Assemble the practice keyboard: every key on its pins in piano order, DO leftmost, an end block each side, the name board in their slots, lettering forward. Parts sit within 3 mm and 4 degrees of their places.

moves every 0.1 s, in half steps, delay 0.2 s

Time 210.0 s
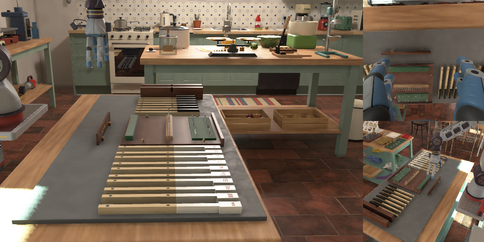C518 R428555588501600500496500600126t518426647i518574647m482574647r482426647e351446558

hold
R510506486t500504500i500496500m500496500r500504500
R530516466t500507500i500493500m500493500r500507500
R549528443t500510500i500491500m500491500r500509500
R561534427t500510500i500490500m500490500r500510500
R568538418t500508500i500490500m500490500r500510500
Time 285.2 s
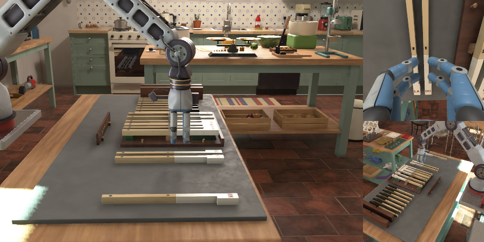C518 R503598506500600500497500600017t518484646i518516646m482516647r482484646e426483521

hold
hold
hold
hold
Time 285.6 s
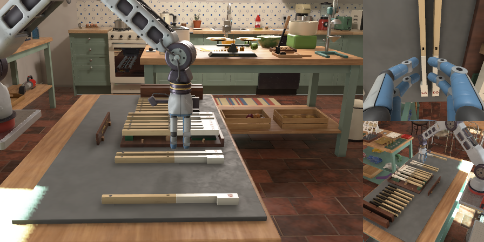C518 R503600501500600500497500600017t518484646i518516646m482516647r482484646e426484519

R500500502
hold
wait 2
R502520498
R502538498500498500500
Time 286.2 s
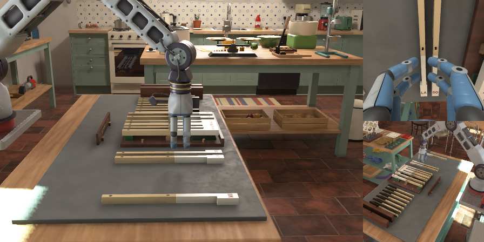C518 R503600502500600499497501600017t518484646i518516646m482516647r482484646e426484519

R502540498
R500528498
R500520500
R500518500
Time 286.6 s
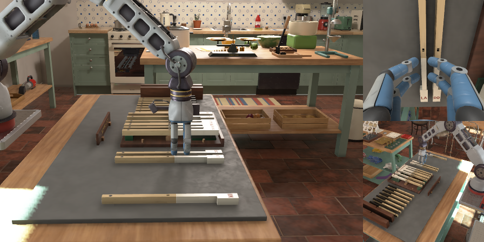C518 R503605501500600500496500600017t518484646i518516646m482516647r482484646e429487518

R500516500
R500516500
hold
R500504500
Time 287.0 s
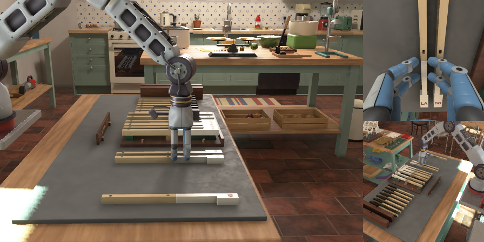C518 R503609501500600499496501600017t518484646i518516646m482516647r482484646e430489518

Rr500499501
Rt500503500i500498500m500498500r500502500
Rt500504500i500496500m500496500r500504500
Rt500504500r500505500
Rt500504500i500496500m500496500r500504500
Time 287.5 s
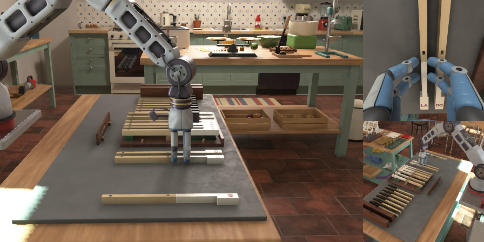C518 R503610501500600500496500600015t518484646i518515646m482515646r482484647e431490518

Rt500502499i500497499m500497499r500504499
Rt500508497i500488495m500488495r500512495
Rt500513493i500480490m500480490r500520490
Rt500515493i500478489m500478489r500522489
R500492500i500479490m500479490
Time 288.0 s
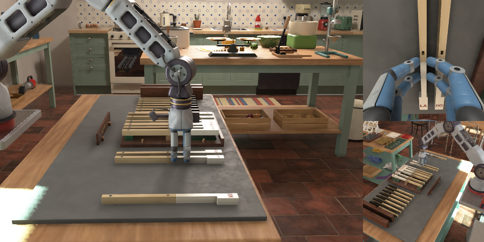C518 R503610501500600499496501600009t518488646i518512646m482512646r482488647e431490518

R500480500
R500472500
R500470500
R500476500
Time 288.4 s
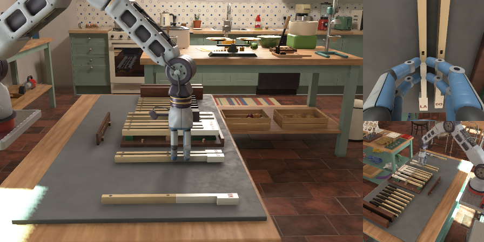C518 R503609501501600499496501600007t518489646i518511646m482511646r482488646e430489518

hold
hold
hold
R500472502
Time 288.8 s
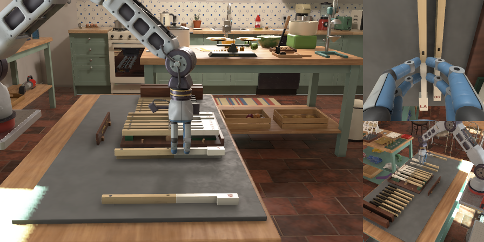C518 R503604501501600499496501600007t518489646i518511646m482511646r482488646e428487518

R499446508
R499436534
R498450563
R496470589500500502500
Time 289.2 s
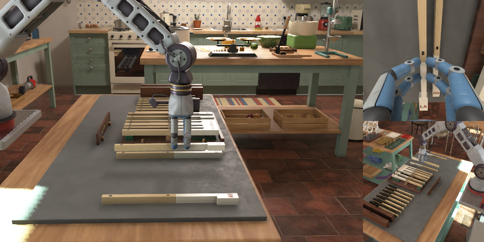C518 R503599502501600499496501600007t518489646i518511646m482511646r482488646e426484519

R496490603
R497504609
R497502609
R496502607
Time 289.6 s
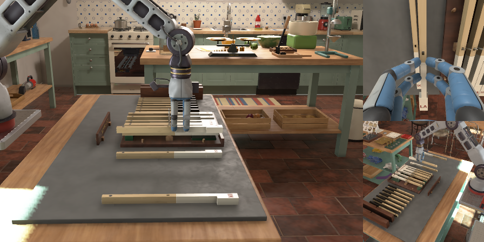C518 R503592518500600499496501600007t518489646i518511646m482511646r482488646e424479528

R495502610
R497504609500498502500
R497504609
R496504605
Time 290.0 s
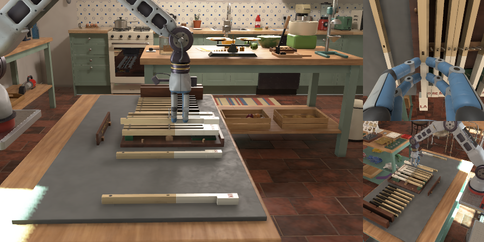C518 R502593541500600499496501600007t518489646i518511646m482511646r482488646e423479539

R495504600
R497506581
R498506561
R500504532
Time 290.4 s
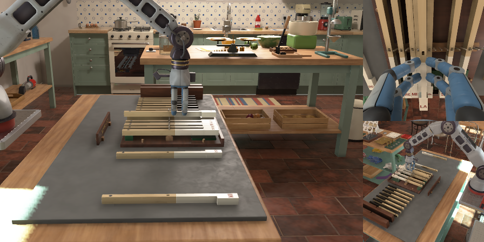C518 R502593563499600499495501600007t518489646i518511646m482511646r482488646e424481550

R500502512
hold
hold
R502500498
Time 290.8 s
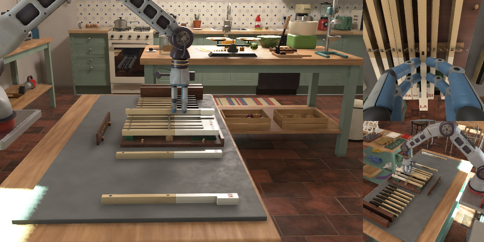C518 R502594571499600499495500600007t518489646i518511646m482511646r482488646e424482554

R502502498
R502506498
R500508498
R500512500
R500514500
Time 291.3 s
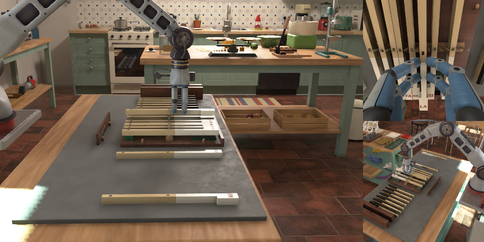C518 R502595571499600500495500600007t518489646i518511646m482511646r482488646e425482554

R500518500
R500518500
R500516500
R500512500
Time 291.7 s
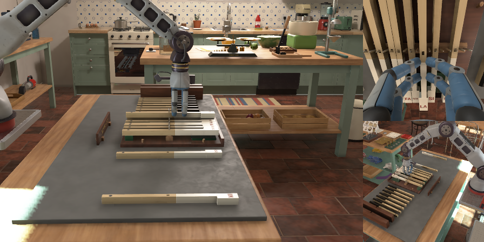C518 R502598571499600500495500600007t518489646i518511646m482511646r482488646e426484554

R500506500
hold
R500500500
hold
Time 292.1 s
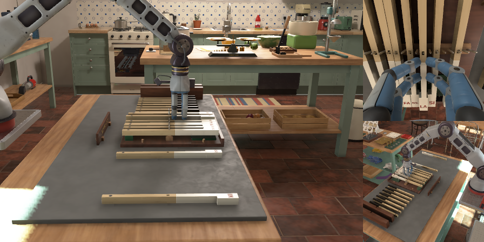C518 R502601571499600500495500600007t518489646i518511646m482511646r482488646e427485554

Rt500510495i500484493m500485493r500516492
Rt500504499i500495498m500495498r500506498
Rt500499500i500501500m500501500r500499500
hold
Rt500499500r500499500
Ri500500499m500500499
Rt500499500i500501500m500501500r500499500
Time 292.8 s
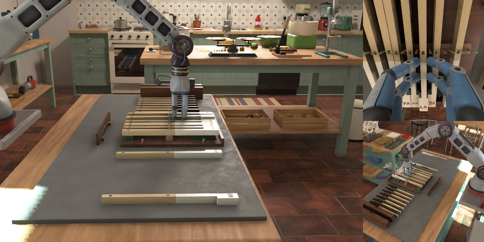C518 R502601571499600500495500600010t518487646i518513646m482513646r482487646e427485554

Ri500501500
Rt500499499m500501500
Rt500499500i500501500m500502500r500499500
Rt500499500i500502500r500498500
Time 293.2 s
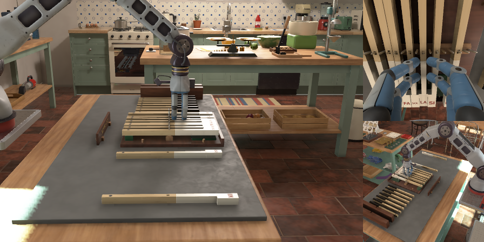C518 R502601571499600500495500600012t518486646i518514646m482514646r482486646e427485554

Rt500499501i500502501m500502501
hold
R500496498t500499500
R501478492
R501460480
R503466447500502500500
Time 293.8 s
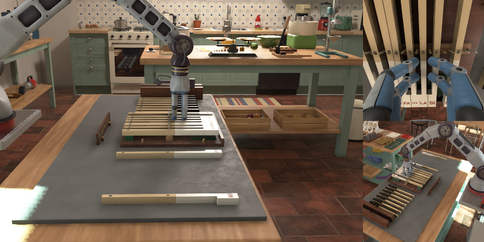C518 R502600571499600500495500600016t518484647i518517647m482516647r482484646e427485554

R503490415500502500500
R502502395
R502502393
R503502393
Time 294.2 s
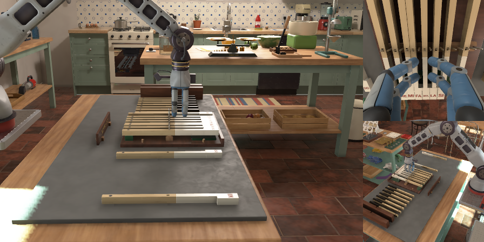C518 R502595561499600500496500600017t518484646i518517647m482517647r482484646e425481549

R502504395500502498500
R502504395
R502504395
R504508397
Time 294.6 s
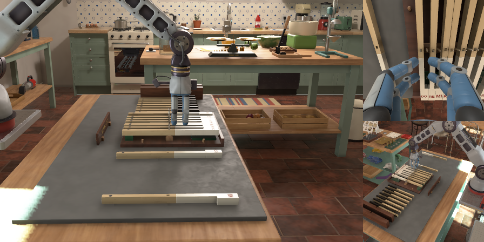C518 R502595539500600500496500600017t518484646i518517647m482517647r482484646e425480537

R503514403
R501520421
R501518445
R500510472
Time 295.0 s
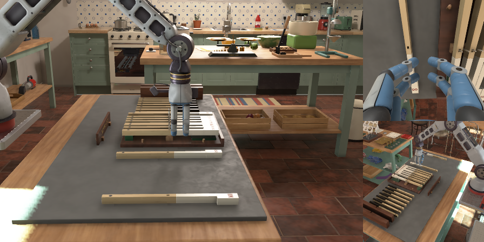C518 R503597517500600500497500600017t518484646i518517647m482517647r482484646e425482527

hold
hold
hold
R502518502
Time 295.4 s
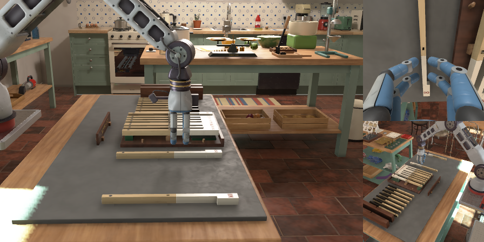C518 R502600510500600500497500600017t518484646i518517647m482517647r482484646e426483523

R502536502500498500500
R502542500
R500534500500498500500
R500532500
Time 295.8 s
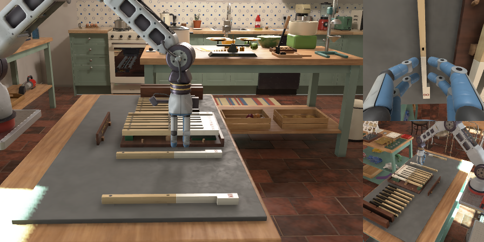C518 R503603510500600500496500600017t518484646i518517647m482517647r482484646e428485523

R500526500
R500514500
hold
hold
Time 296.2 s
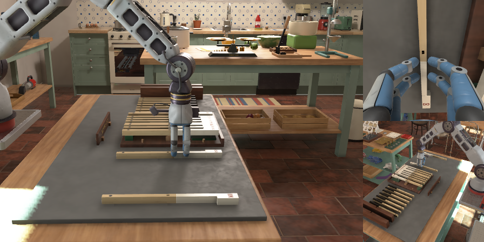C518 R503610510500600500495500600017t518484646i518517647m482517647r482484646e430488522

Rt500501500i500498500m500498500r500501500
Rt500504500i500494500m500495500r500505500
Rm500495500
Rt500504500i500494500m500494500r500505500
Rt500502499i500495498m500496498r500504498
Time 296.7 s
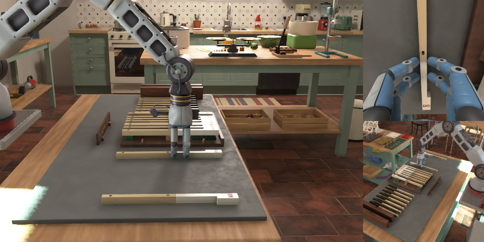C518 R503610510500600500496500600013t518485646i518515647m482515647r482485646e431489522

R500502500t500508497i500487494m500487494r500512495
Rt500514494i500479489m500480490r500520490
Rt500516493i500477488m500478489r500523489
R500498500t500515493i500478489
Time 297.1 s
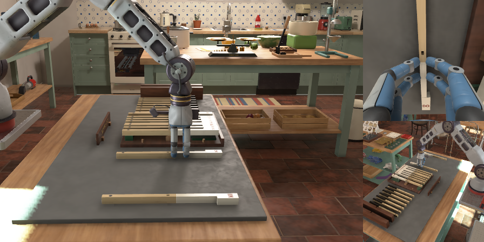C518 R503610510500600500496500600008t518487646i518511647m482512646r482487646e431489522

R500486500
R500474500
R500470500
R500472500
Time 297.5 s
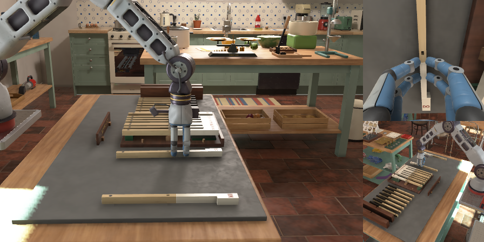C518 R503609510500600500496500600007t518488646i518511646m482511646r482488646e430488522

R500482500
hold
hold
hold
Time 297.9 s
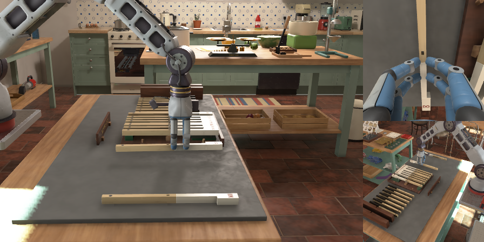C518 R503604510500600500496500600007t518488646i518511646m482511646r482488646e428485523

R500470502
R501442508
R499434536
R499452567
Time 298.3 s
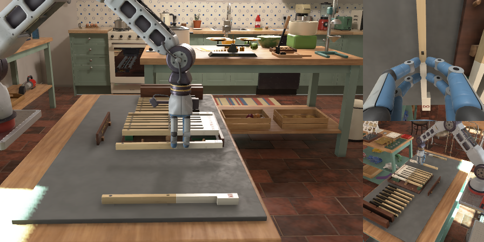C518 R503601510500600500496500600007t518488646i518511646m482511646r482488646e428485523

R496472591
R496490603
R495502612500500502500
R495502612
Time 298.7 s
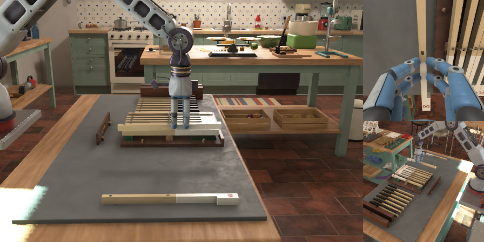C518 R503592525500600500496500600007t518488646i518511646m482511646r482488646e423479529

R497504611
R495502612
R495504612500502502500
R495502610
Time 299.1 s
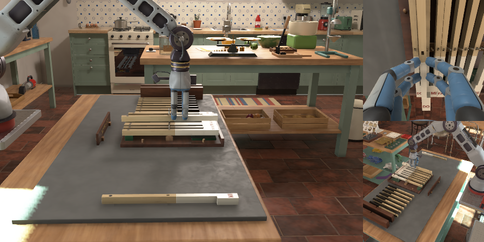C518 R502592548500600499496501600007t518488646i518511646m482511646r482488646e423479541

R496504607
R496506603
R497508585
R498506563
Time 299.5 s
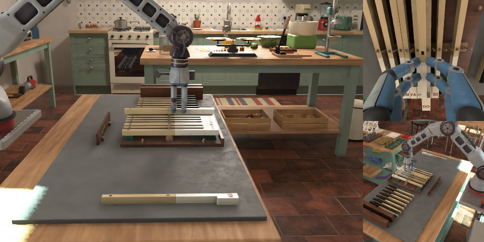C518 R501593571499600499497501600007t518488646i518511646m482511646r482488646e424481552

R500502532
R500502512
hold
hold
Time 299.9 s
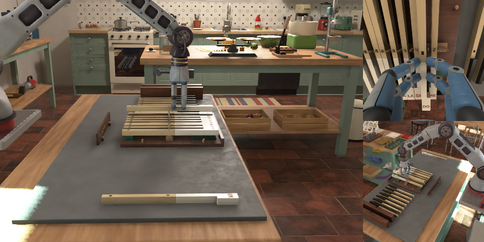C518 R501594582499600499496501600007t518488646i518511646m482511646r482488646e424484559

hold
R502500498500500502500
R503504495501500504500
R504506497501498504500
R502508500499498504500
R500512500499500504500
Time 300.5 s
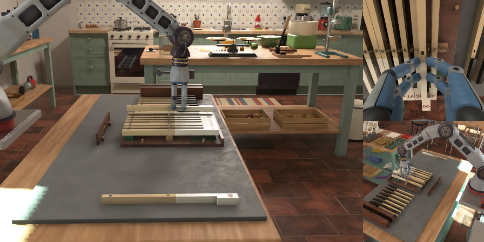C518 R502595581498600500497500600007t518488646i518511646m482511646r482488646e425484559

R500518500499500504500
R502518500
R502518500500500502500
R500512500502500500500
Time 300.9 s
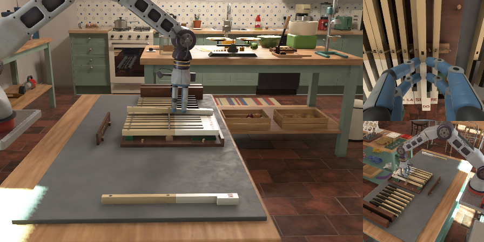C518 R502597581495600499496501600007t518488646i518511646m482511646r482488646e427487559

R498508500501500496500
R498504500499500494500
R498502500499500494500
hold
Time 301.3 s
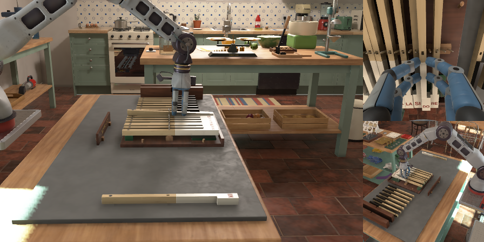C518 R502600581496600500496500600007t518488646i518511646m482511646r482488646e428488560

hold
hold
hold
Rt500512495i500483493m500484493r500516493
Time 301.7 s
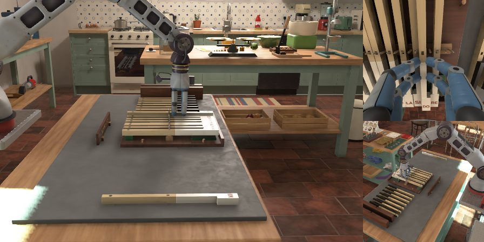C518 R502600581498600500496500600007t518488646i518511646m482511646r482488646e427487560

Rt500504498i500494498m500494498r500506498
Rt500499500i500501500m500501500r500499500
hold
Rt500499500
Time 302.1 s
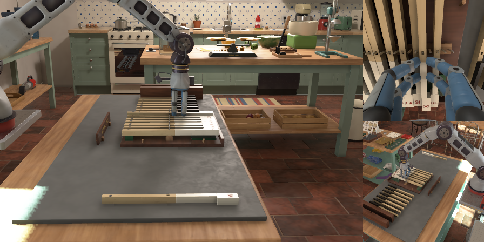C518 R502600581498600500496500600009t518487646i518512647m482512647r482487646e427487560

Ri500500499m500500499r500499500
Rt500498500i500501500m500501500r500498500
Ri500502500m500502500
Ri500501500m500501500
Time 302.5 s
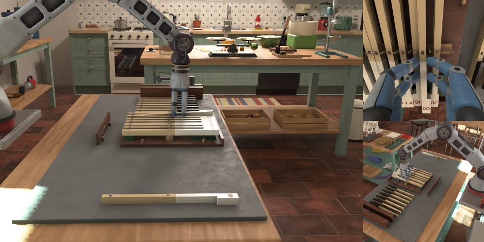C518 R502600581498600500496500600012t518485646i518514647m482514646r482486646e427487560

Rt500501500
hold
hold
R500484484
R501470464
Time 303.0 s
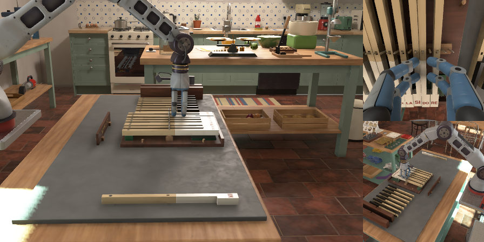C518 R502600581498600500496500600013t518485646i518515647m482515646r482485646e427487560

R502474429t500499500i500502500m500501500
R503492405
R505500388500502498500m500501500
R505502388t500499500m500501500r500499500
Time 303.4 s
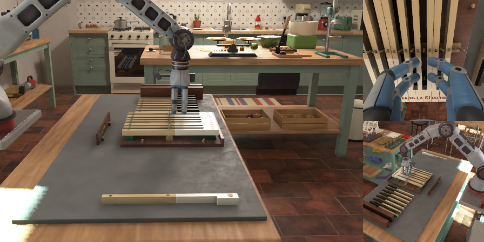C518 R502596571498600500496500600015t518485646i518516647m482515646r482484646e425484556

R503500389500500500500
R503500389
R505500388500500500500
R505502388
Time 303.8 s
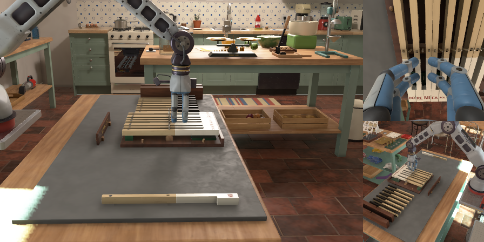C518 R502596548499600500496500600017t518484646i518517647m482516646r482484646e425481544

R503502389
R503502389
R505500388500500498500
R505500386
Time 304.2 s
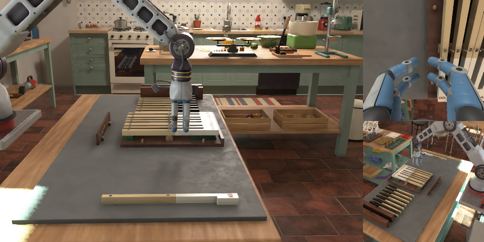C518 R503596525499600500496500600017t518484646i518517647m482516646r482484646e426481532

R505502386
R505502388
R503502389
R503500389
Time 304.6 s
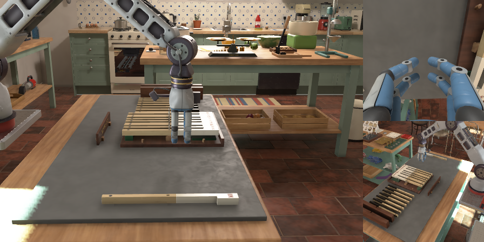C518 R503597501500600500496500600017t518484646i518517647m482516646r482484646e426483520

R505502388
R505502388500502498500
R505502388
R503502389
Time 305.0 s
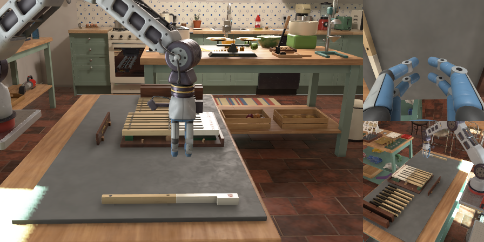C518 R504597478500600500496500600017t518484646i518517647m482516646r482484646e427488508

R503506391
R504510397
R503514417
R502512439
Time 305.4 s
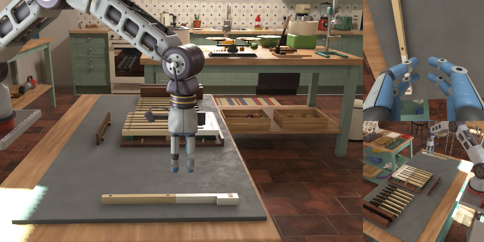C518 R504597455500600500497500600017t518484646i518517647m482516646r482484646e427496496

R502506467
hold
hold
R500500500
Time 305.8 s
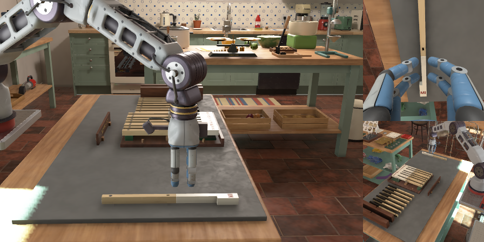C518 R504599444500600500497500600017t518484646i518517647m482516646r482484646e428503489

R500504500
R502520500500498500500
R502536502
R504542501
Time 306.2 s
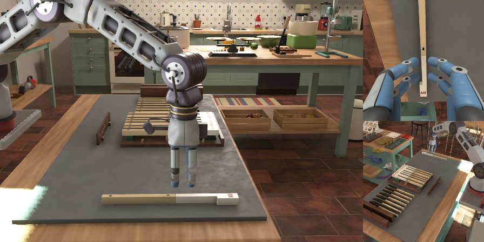C518 R504600444500600500497500600017t518484646i518517647m482516646r482484646e428503489

R502536500
R502532500
R500526500
R500516500
